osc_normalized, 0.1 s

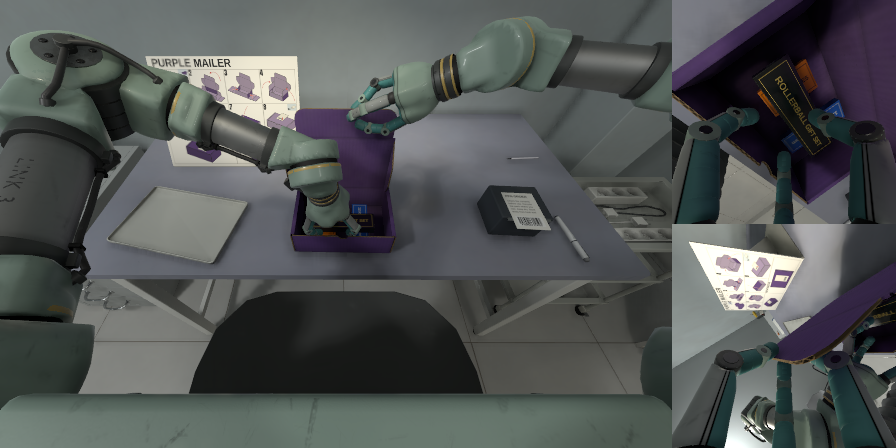R 558 -43 1028, 32 78 -54, -88 3 -48, 14, tips 0 -16 147, 13 9 147, -12 7 147. L 455 3 816, 25 -13 -96, 96 -3 26, 64, tips 0 40 147, 35 -20 147, -35 -20 147. Base. Head 0 53. Camera 100 -1 1289, 60 0 -80, 0 -100 0

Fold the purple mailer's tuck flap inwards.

[-0.007, -0.001, -0.003, -0.001, -0.042, 0.000, 1.00, 0.000, 0.000, 0.000, -0.007, -0.005, -0.006, 0.009, -0.005, -0.006, 0.000, 0.000, 0.000, 0.000, 0.000, 0.000, 0.09, 0.000, 0.000, 0.000, 0.000, 0.000, 0.000, 0.000, 0.000, 0.000, 0.000, 0.000, 0.000, 0.000, 0.000]
